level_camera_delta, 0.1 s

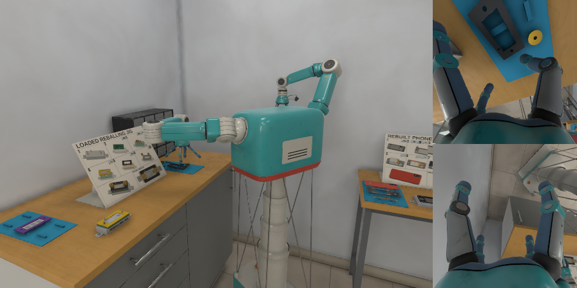R 417 273 1706, 0 100 0, -85 0 -53, 126, tips 0 -73 123, 72 0 123, 0 72 123, -72 0 123. L -195 462 1422, 0 100 -1, 13 1 99, 68, tips 0 41 123, 96 0 108, 0 -40 123, -96 0 109. Base. Camera 536, 0 26 97, 100 2 0

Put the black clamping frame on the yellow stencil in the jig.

R500500500i500500500 L471500532500519500501t500500500i500500500m500500500r501500500 B500500500
